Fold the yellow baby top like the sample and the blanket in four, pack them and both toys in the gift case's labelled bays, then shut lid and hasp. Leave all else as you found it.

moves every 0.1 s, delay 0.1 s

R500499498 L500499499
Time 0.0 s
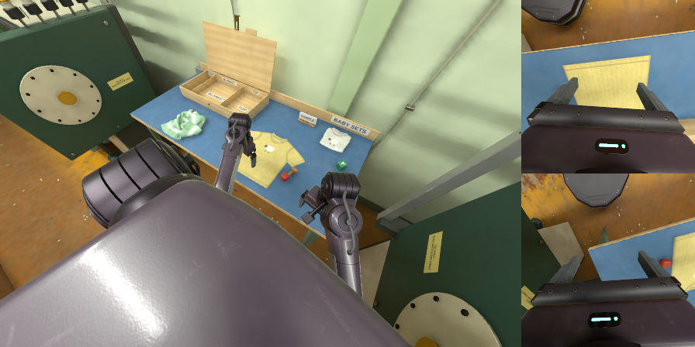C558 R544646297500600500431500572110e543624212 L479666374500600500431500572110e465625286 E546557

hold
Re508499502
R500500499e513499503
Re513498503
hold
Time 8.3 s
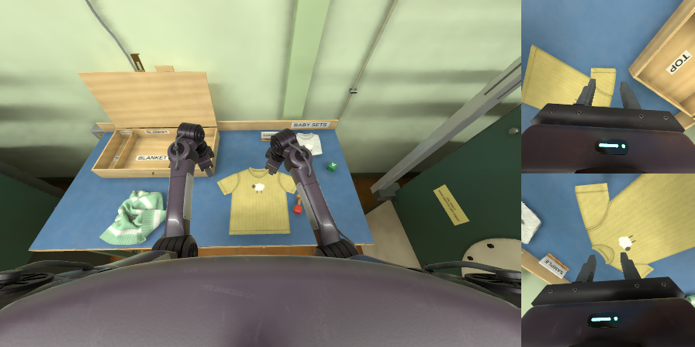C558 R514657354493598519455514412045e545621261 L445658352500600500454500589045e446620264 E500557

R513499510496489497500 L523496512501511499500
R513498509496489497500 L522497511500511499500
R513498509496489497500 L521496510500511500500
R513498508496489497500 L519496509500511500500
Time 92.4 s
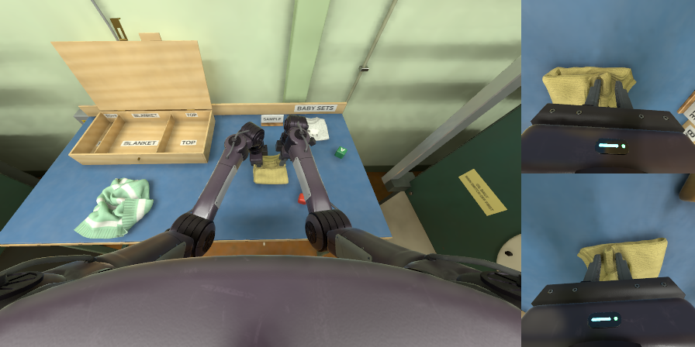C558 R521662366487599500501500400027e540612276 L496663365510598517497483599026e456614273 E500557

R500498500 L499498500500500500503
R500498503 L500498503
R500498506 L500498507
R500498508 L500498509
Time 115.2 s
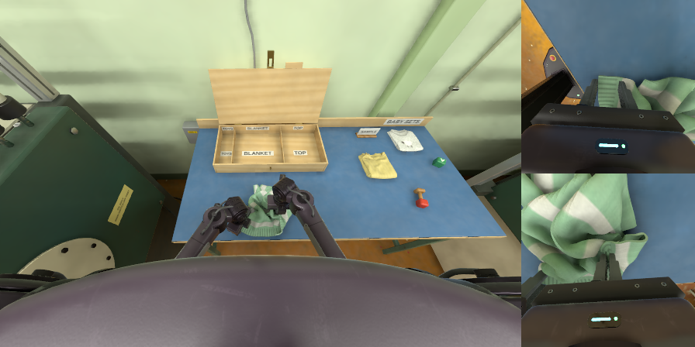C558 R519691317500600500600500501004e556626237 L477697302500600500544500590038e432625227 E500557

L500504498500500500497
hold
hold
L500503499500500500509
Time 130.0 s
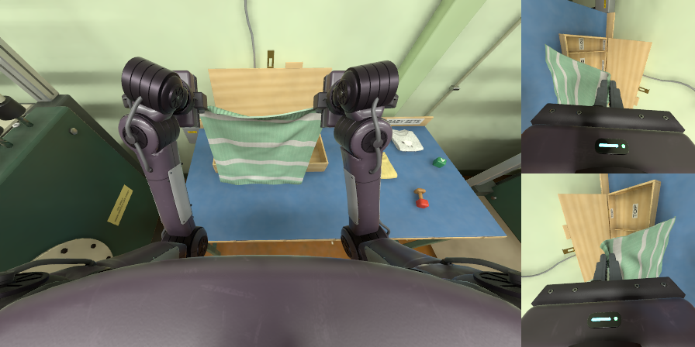C558 R540581353500571571500571429004e564617269 L456581352499571570500430571004e451618267 E500557

hold
hold
R500499499
hold
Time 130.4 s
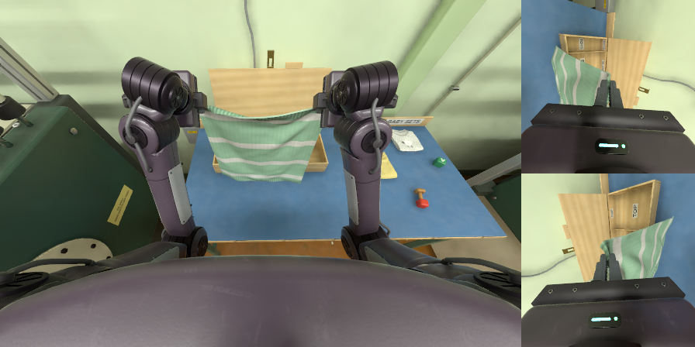C558 R540581353500571571501571429004e564617269 L456581352499571570500430571004e451618268 E500557

hold
hold
hold
hold
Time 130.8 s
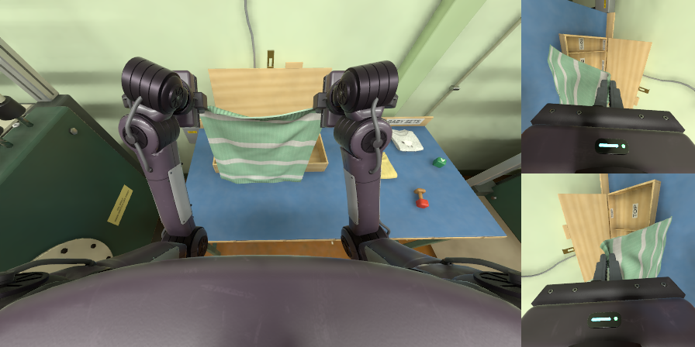C558 R540581353500571571500571429004e564617269 L456581352499571570500430571004e451618267 E500557

hold
hold
hold
hold
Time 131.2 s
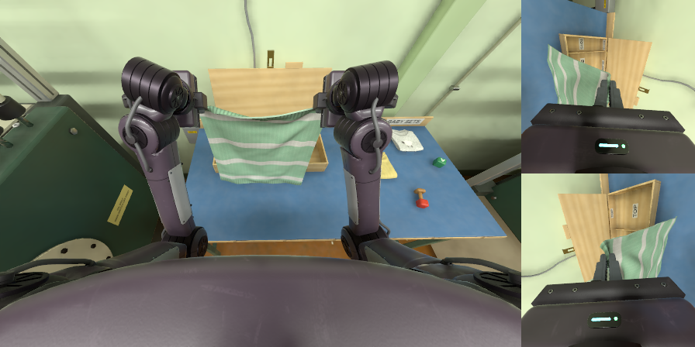C558 R540581353500571571500571429004e564617269 L456581352499571570500430571004e451618268 E500557

hold
hold
hold
hold
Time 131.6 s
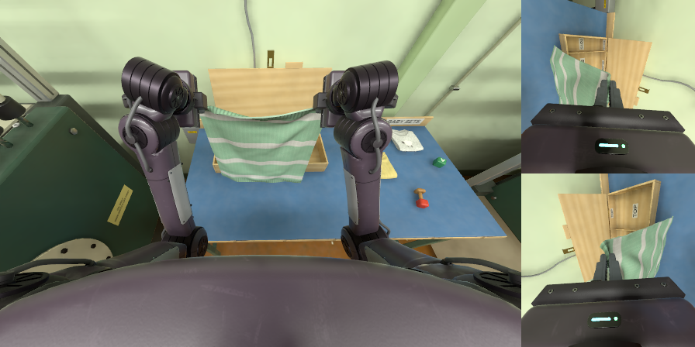C558 R540581353500571571500571429004e564617269 L456581352499571570500430571004e451618268 E500557

hold
hold
hold
hold
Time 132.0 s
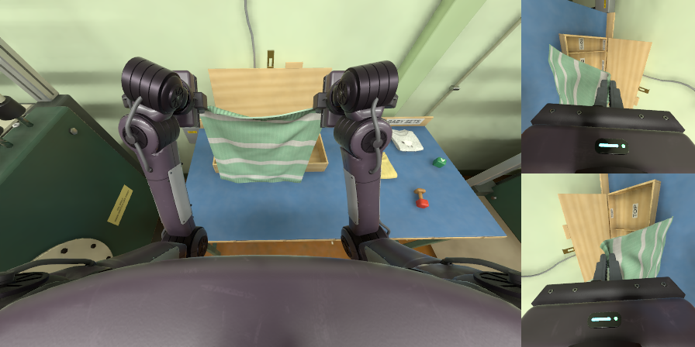C558 R540581353500571571500571429004e564617269 L456581352499571570500430571004e451618268 E500557

hold
hold
hold
hold
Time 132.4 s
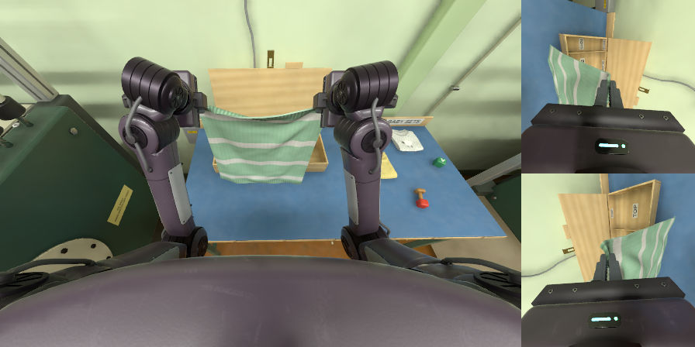C558 R540581353500571571500571429004e564617269 L456581352499571570500430571004e451618268 E500557

hold
hold
hold
hold
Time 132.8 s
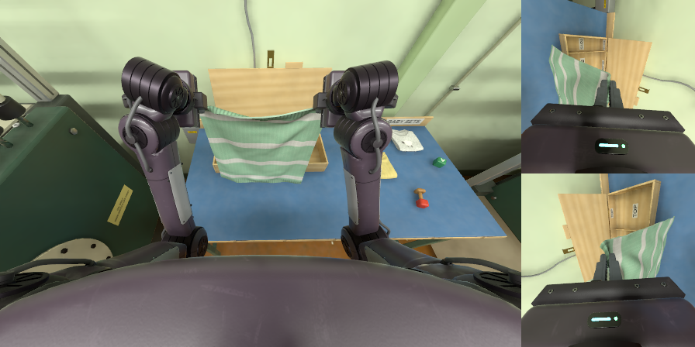C558 R540581353500571571500571429004e564617269 L456581352499571570500430571004e451618268 E500557

hold
hold
hold
hold
R500500505 L499500505
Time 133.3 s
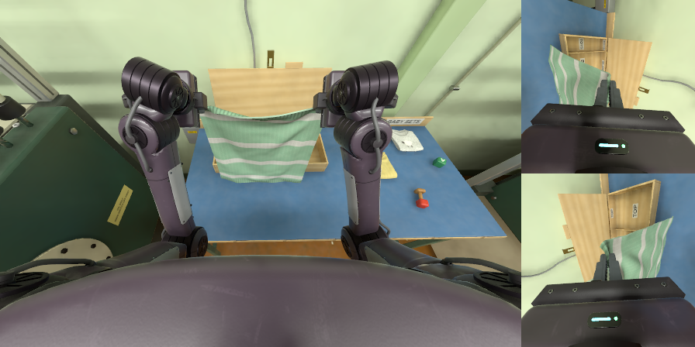C558 R540581353500571571500571429004e564617269 L456581352499571570500430571004e451618268 E500557

R501502511499500500500 L498502511500500500500
R501503514 L497503514499500500500
R501503514499500500500 L498503514
R502502513 L498502513499500500500
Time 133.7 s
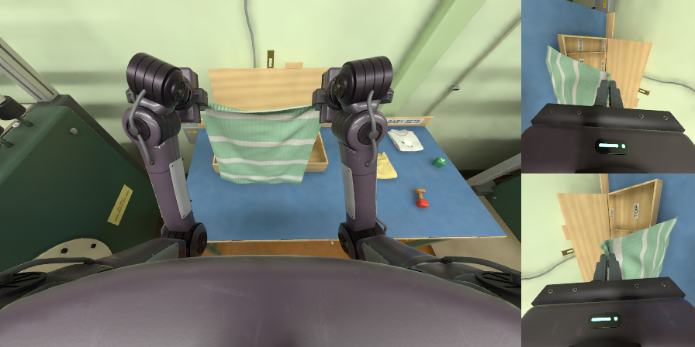C558 R540582359499572569501569428004e561616272 L455582358499572569500431572004e450616270 E500557

R502501513499500500500 L498502512
R501502513 L498502512
R501502513499500500500 L498502513500499500500
R502502513 L497502513499500500500
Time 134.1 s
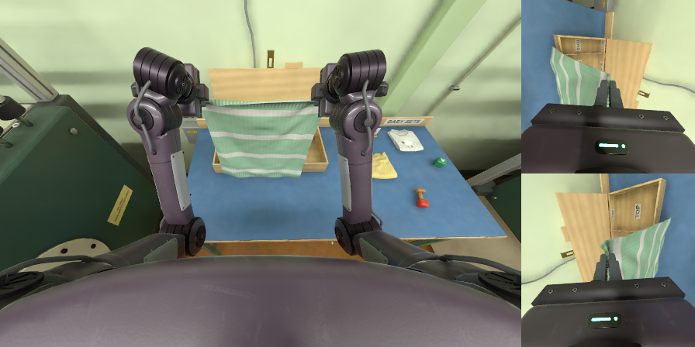C558 R541583365499574568501568426004e559614275 L454584365499573568499432573004e449614274 E500557

R502503511499500500500 L498503511499500500500
R501506503 L499506503499500499500
R500509495499500500500 L499510495499500500500
R500511490 L500511490499500500500
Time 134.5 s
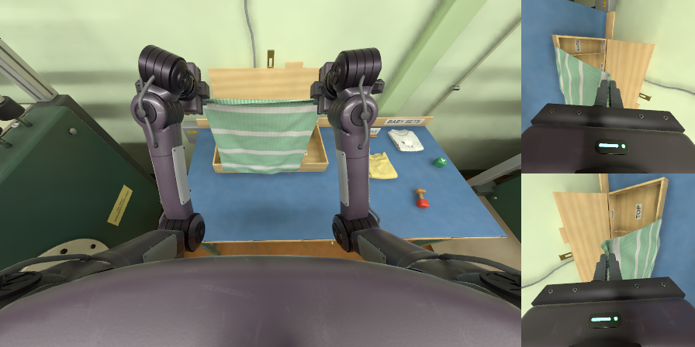C558 R541587367499575566501566425004e558614274 L454587367500575566499434575004e449614273 E500557

R500512490499500500500 L500511489
R500511491 L499511491499500500500
R501512491498501500500 L499512492498500500500
R501513489497501499500 L500513489497500500500
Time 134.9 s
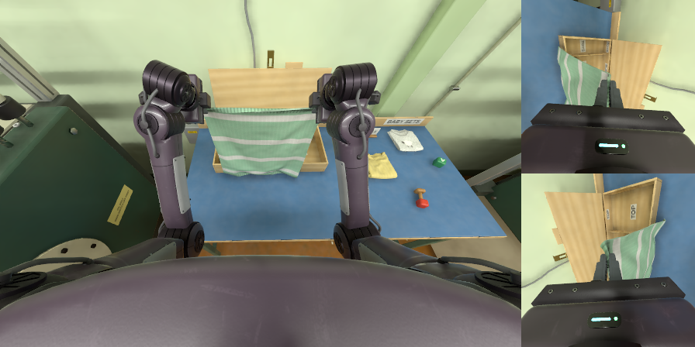C558 R541592364499576565500565424004e559617270 L454592364500576565499435576004e449617269 E500557

R501513485497500499500 L500513485497500500500
R500513482497500500500 L500513482497500500500
R500513482496500500500 L499513481497499500500
R500513483496500500500 L499513482496499500500
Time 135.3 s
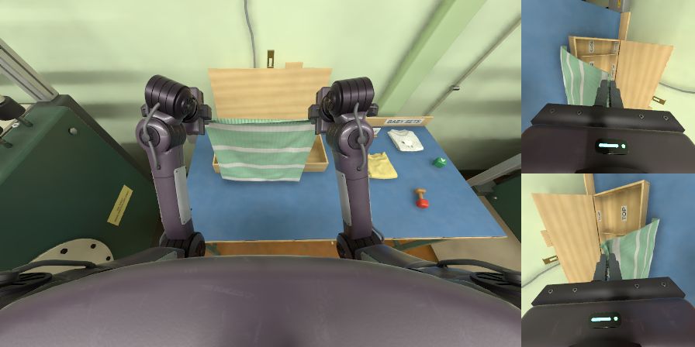C558 R541598358500579561501561421004e561620264 L454598357500579561499439579004e449620262 E500557

R500514484496500500500 L499514484496500500500
R501514484496500500500e505504489 L500514484496500500500
R501514483496500500500 L500514484496500501500
R500513482496500500500 L500513483496500501500
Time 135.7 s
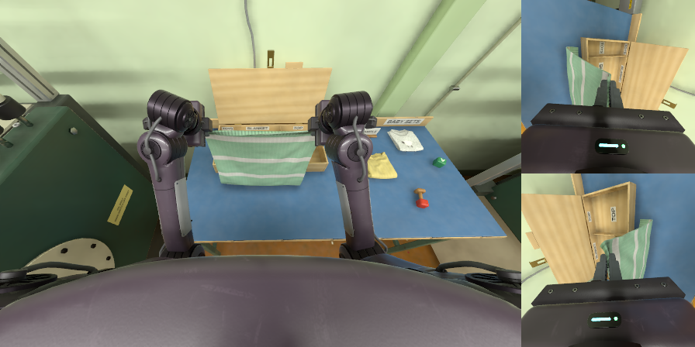C558 R541605351499583556501556417004e563622258 L454605350499582557499443582004e450622256 E500557

R500513483496500500500 L499513482496500500500
R500513483497500500500 L499513483496500500500
R500513483497500500500 L500513483496500500500
R500513483496500499500 L500514483496500500500
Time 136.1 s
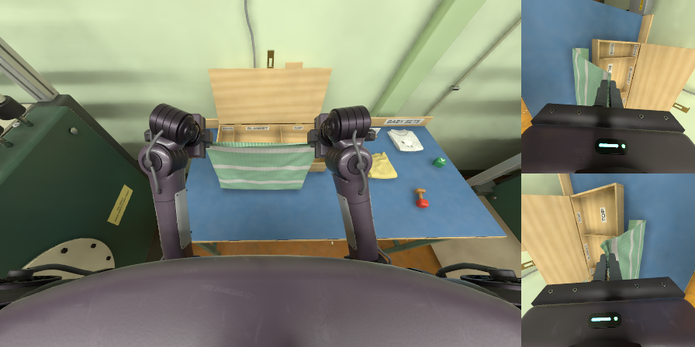C558 R541611344499585552501552415004e564624251 L454611343499586552499448586004e451624249 E500557

R501514483496501499500 L500513484497500500500
R501514484496501500500 L500513484497500500500
R500513483496500500500 L500513483496500500500
R500513483496500500500 L499514483496500500500
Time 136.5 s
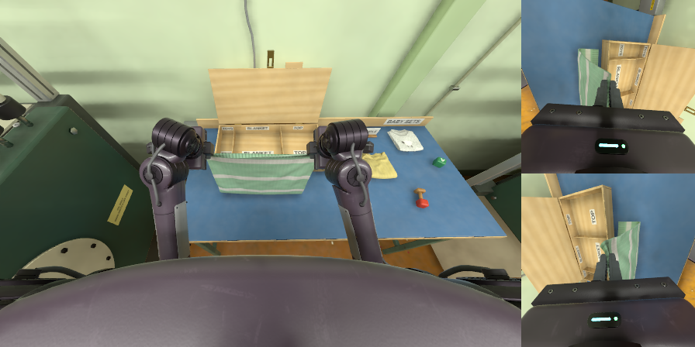C558 R541617337500588547501547412004e565625244 L454617336500588548499452588004e451625242 E500557

R500513483496500500500 L499514483496500500500
R500513483496500500500 L499513483496500500500
R500514484497500500500 L500513483496500500500
R500514484497500500500 L500514484497499500500
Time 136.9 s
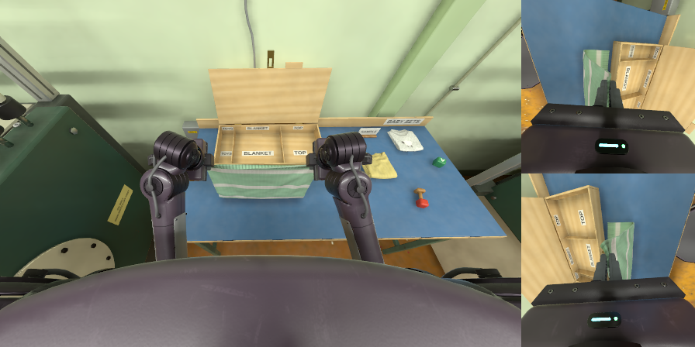C558 R541623330500590543501543410004e567625237 L454623329500590543499457590004e451626234 E500557

R500513483496500500500 L500514484497499500500
R500513483496500500500 L499513484496500500500
R500514484497500499500 L499514483496500500500
R501514484497500499500 L500514483497500500500
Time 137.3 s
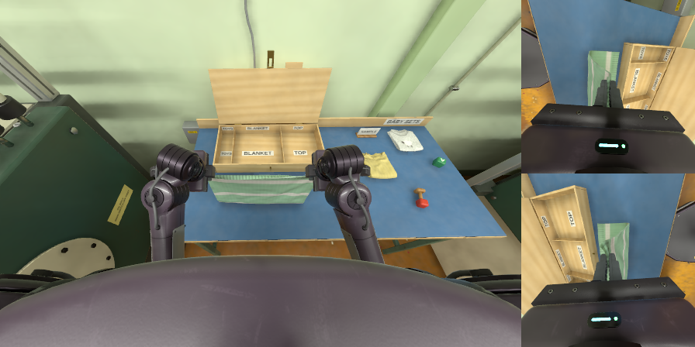C558 R541629324500592538501538408004e569625230 L454629323500592538499462592004e449625226 E500557

R501513484497500500500 L500514484497500500500
R500513484497500500500 L500513484496500500500
R500514484496500500500 L499513484496500500500
R500514484496500500500 L499514484497500500500
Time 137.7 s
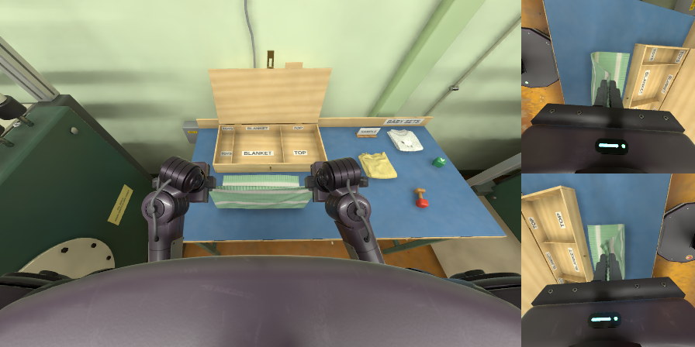C558 R542636317500594534501534406004e570624222 L454636316500594533499467594004e448624219 E500557

R500513484497500500500 L499514483497500500500
R500513483497500500500 L500513483497500500500
R501514483496500500500 L500513484496500500500
R501514484496500500500 L500514484496500500500
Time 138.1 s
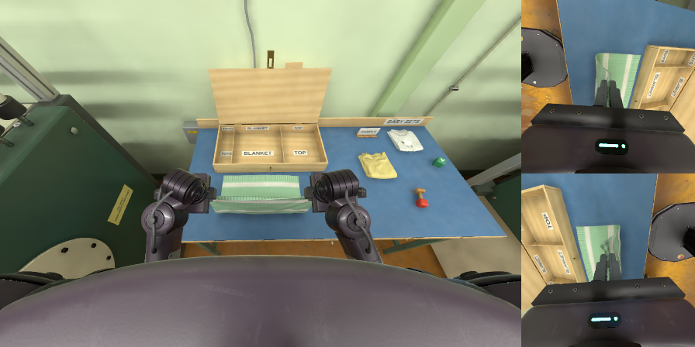C558 R542642310499596529501529404004e571622215 L455642310500596529499471596004e446622212 E500557

R500514484497500500500 L500514484497500500500
R500513484497501499500 L499514484497500500500
R500513483497500499500 L499513483497500500500
R500513483496500500500 L500513483496500500500
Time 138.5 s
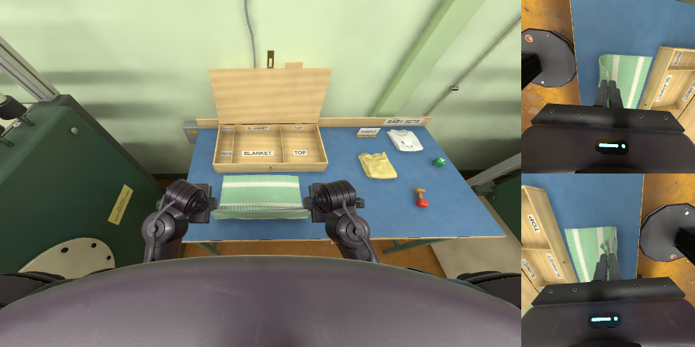C558 R542648304500597524501524403004e573619209 L455648303500597525499475597004e444620205 E500557

R500512485497500500500 L500513485
R500508491498500500500 L499508491498500500500
L499502496
hold
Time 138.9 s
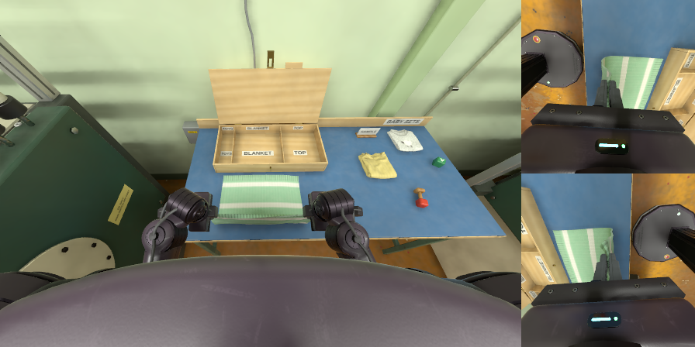C558 R542652300500598521501521402004e573618206 L455652299500598522499478598004e443618202 E500557

hold
hold
R500499498
hold
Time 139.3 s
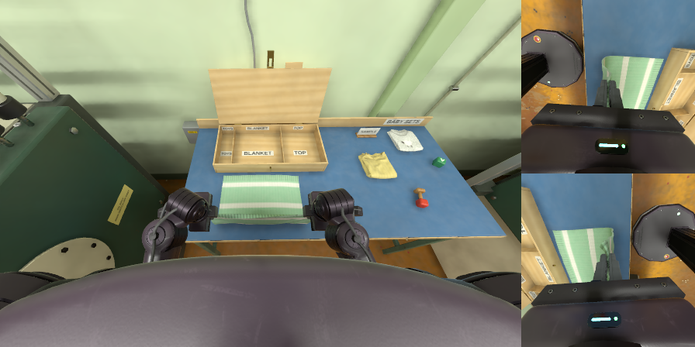C558 R542652300500598521501521402004e573618206 L455652299500598521499479598004e442618201 E500557

hold
hold
hold
hold
hold
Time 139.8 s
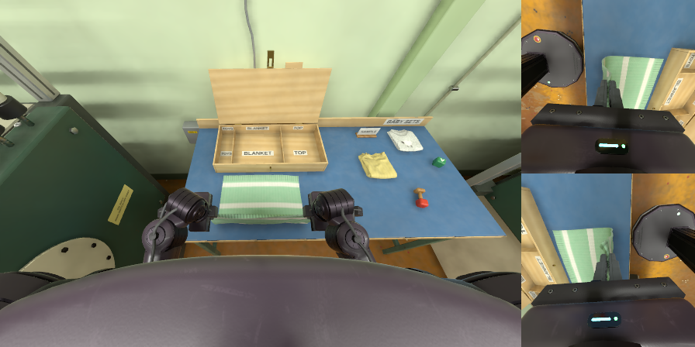C558 R542652300500598521501521402004e573618206 L455652299500598521499479598004e443618202 E500557

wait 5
R500498505 L500498505
R500496511 L499496511
R500495513 L499496514
R500495514 L499496513499500501500
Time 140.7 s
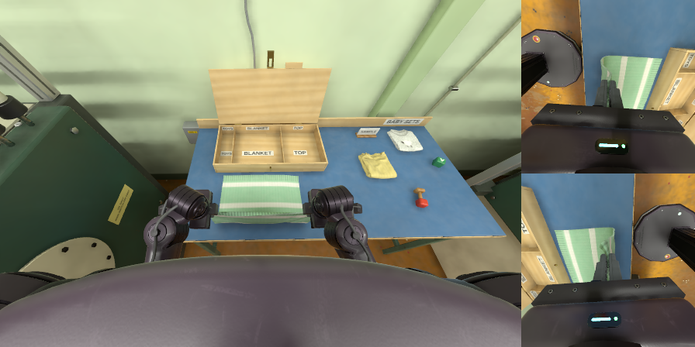C558 R542651303500598521501521402004e571620210 L454651303500598521499479598004e445621207 E500557

R500496513 L499496512
R500496512 L499495513
R500497515 L499497515
R500500518 L499500518
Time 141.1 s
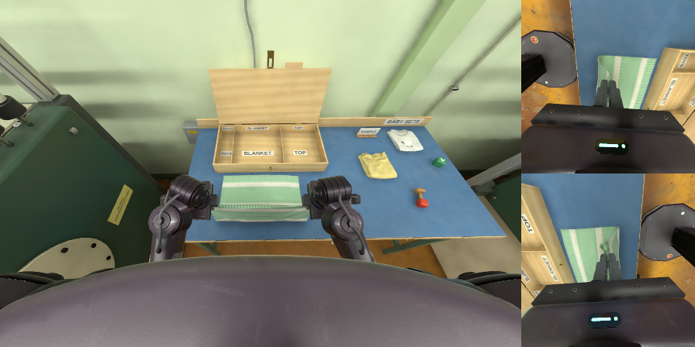C558 R542649309500598521501521402004e567623217 L454649309499598521499479598004e447623214 E500557

R500502520 L499502520
R500502520 L500502520
R500501520 L500501520
R500501519 L499501519
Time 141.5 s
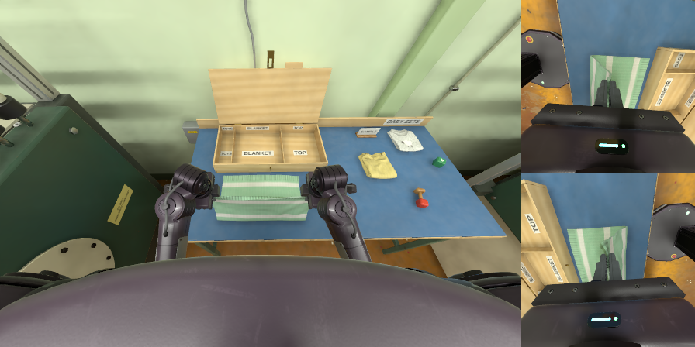C558 R541650318500598521501521402004e563625225 L454650317499598520499480598004e447625223 E500557

R500504518499500500500 L499504519
R500507519 L500507519499500500500
R500509520499500499500 L499508520498500500500
R500509520498500499500 L499509520
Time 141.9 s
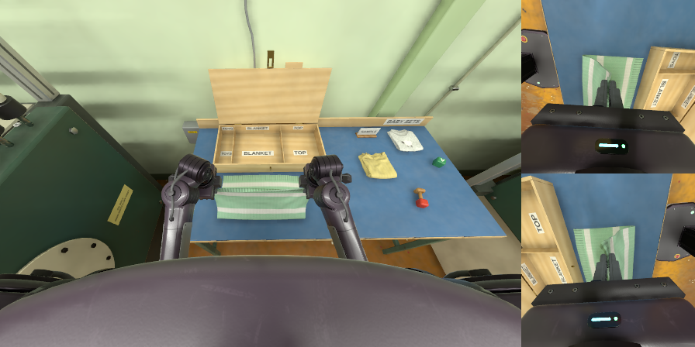C558 R541653327500598520501520402004e560626233 L454653327499598519499481598004e448626232 E500557

R500508519 L500509519499500500500
R500508519499500500500 L500509519498500500500
R500511518498500500500 L499511518497500500500
R500515517497500500500 L499514517497500500500
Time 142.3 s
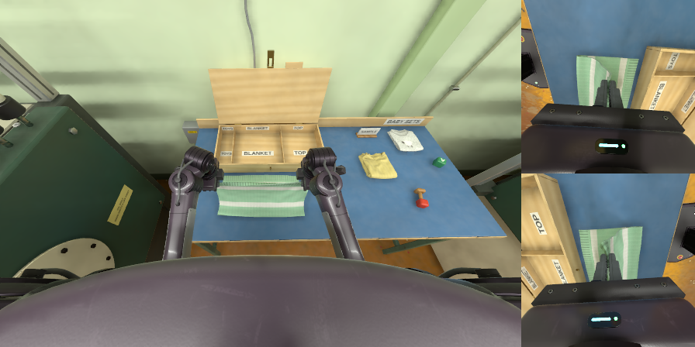C558 R541657336500599517501517401004e557626242 L454657336500599516499484599004e447626241 E500557

R500516517496500500500 L500516518497500500500
R500516518496500500500 L500516518497500500500
R500516518497500500500 L499516517496500500500
R501516517497500500500 L499516516496500500500
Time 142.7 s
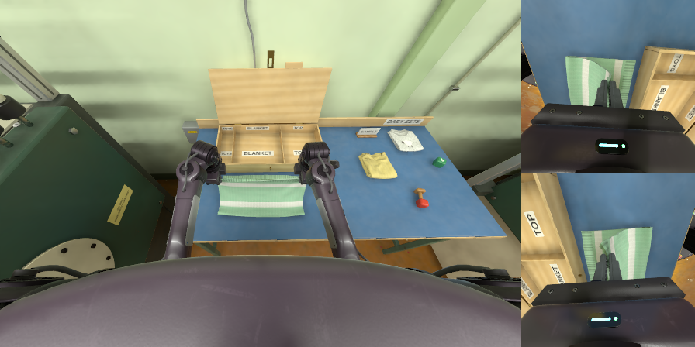C558 R541665344500599511501511401004e554624251 L454665344500599511499489599004e446624251 E500557

R500515513496501500500 L499515513497500500500
R500515510496501500500 L500515510497500500500
R501515508496500500500 L500515509496500501500
R501515508496500500500 L500515508496500501500
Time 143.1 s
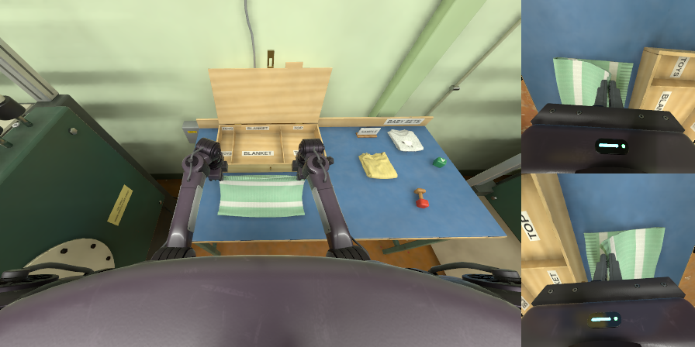C558 R541672350500600505500505400004e552622258 L454672349500600505499495600004e444622258 E500557

R500515509497500499500 L500515509496500500500
R500515509497500499500 L500515509496500500500
R500515509496500500500 L499515509496500500500
R500515508496500500500 L499515508497500500500
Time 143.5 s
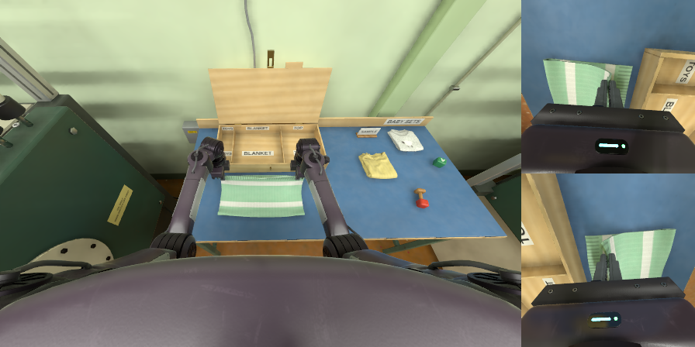C558 R541679355501600499501499400004e551619266 L454679354499600499499501600004e444619266 E500557

R500513506497500500500 L500513506498500500500
R501512504498500500500 L500512505498500500500
R501512503499500500500 L500511504498500500500
R500511502499500500500 L500511504498500500500
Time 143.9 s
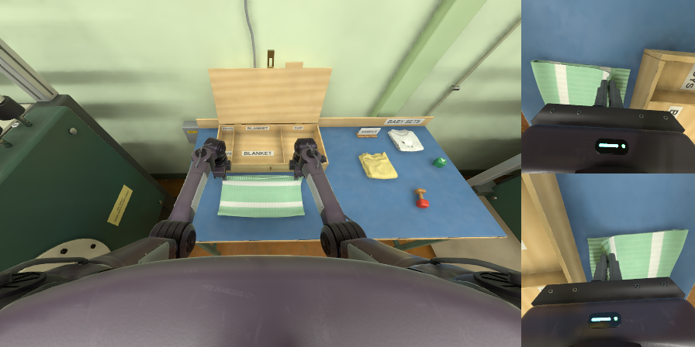C558 R541686358500600495501495400004e550616271 L454686357500600495499505600004e443616272 E500557

R500511502498500500500 L500512505
R501512503498500500500 L499512505499500500500
R501512503498500500500 L499511504498500500500
R500510503 L500510504
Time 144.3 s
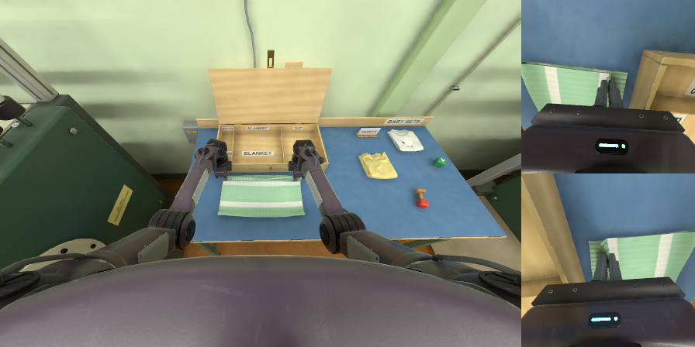C558 R541692359500600492501492400004e550613277 L454692360500600492499508600004e443611279 E500557

R500506501 L501506502499500500500
hold
hold
hold
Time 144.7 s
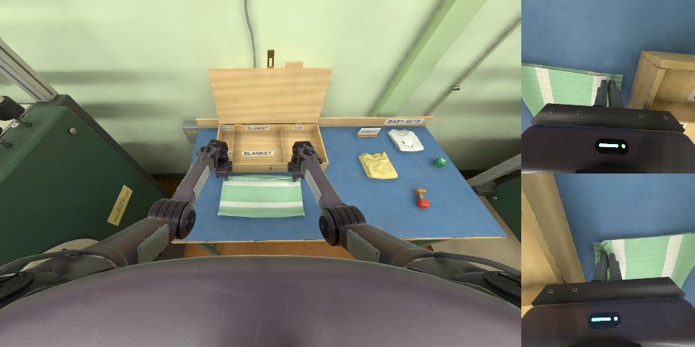C558 R541694360500600492501492400004e549612278 L454694361500600491499509600004e443609281 E500557

hold
hold
hold
R501498499
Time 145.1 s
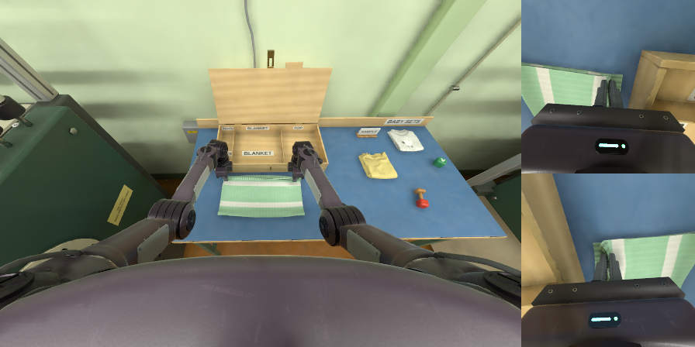C558 R541694360500600492501492400004e549612278 L454694361500600491499509600004e443609281 E500557

hold
hold
hold
R500500497 L499499496
R499500496 L498499494
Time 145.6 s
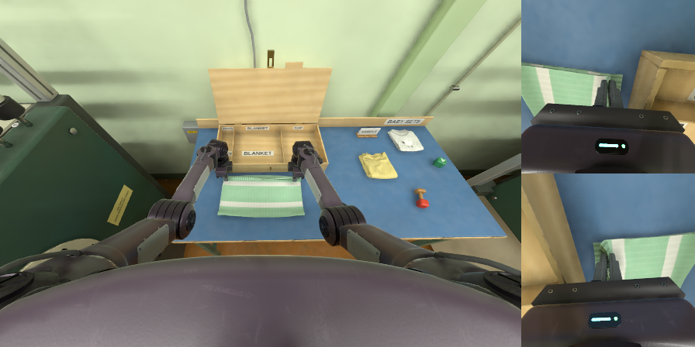C558 R541694360500600492501492400004e550612278 L454694361500600491499509600004e443610281 E500557

R499500495 L498500494
R499500496499500500510 L499500494500500500510
R500500498499500500504 L499499497500500500504
R500499499499500500507 L499499499499500500507
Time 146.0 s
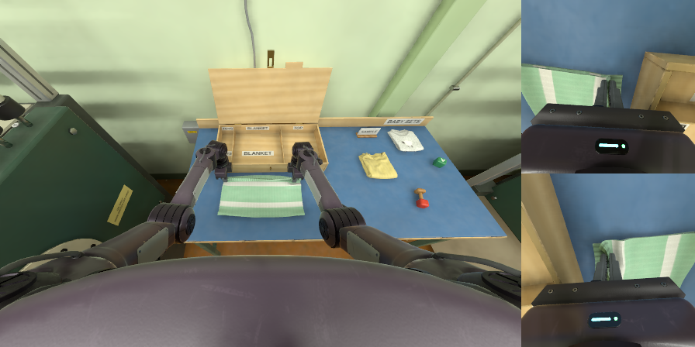C558 R541694360500600491501491400004e549612278 L453694359500600491499509600004e443611279 E500557

R500499500 L500499500
R500499501500500500512 L501498501500500500503
L501498501
R500498500 L500498500
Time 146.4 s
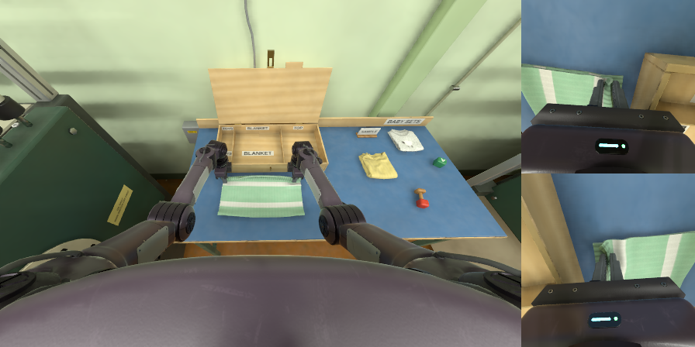C558 R541695360500600491501491400013e549611279 L453694360500600490499510600016e443610280 E500557

hold
L500498499
R500498499
R500498500 L500498500
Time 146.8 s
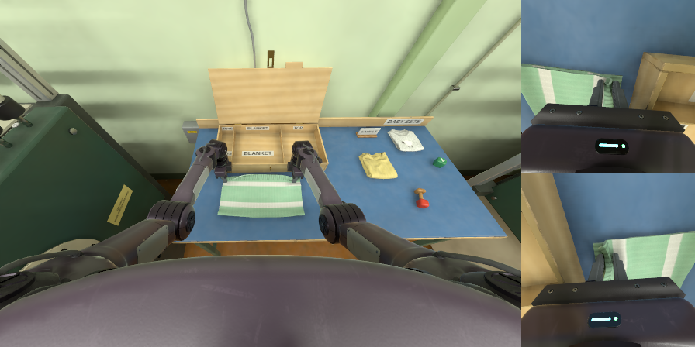C558 R541694360500600491501491400016e549611279 L453694360500600490499510600016e443610281 E500557

R500497503502500500500 L500498503502500500500
R500496506503500500500 L501497506504500500500
R501497507504500500500 L500496507504500500500
R501497508504499500500 L500496508504500500500
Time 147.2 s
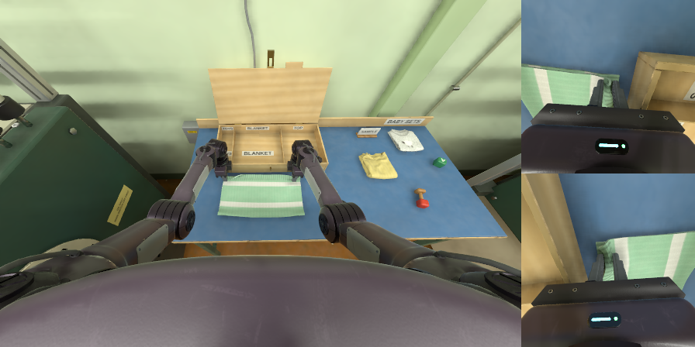C558 R541693363500600494501494400016e549610280 L453694363500600494499506600016e443609281 E500557

R500497507503499500500 L500496509504499500500
R500495507504500500503 L500495508504499500503
R500488503504500500500 L500488503504500500500
R501480498504500500500 L500481497504500500500
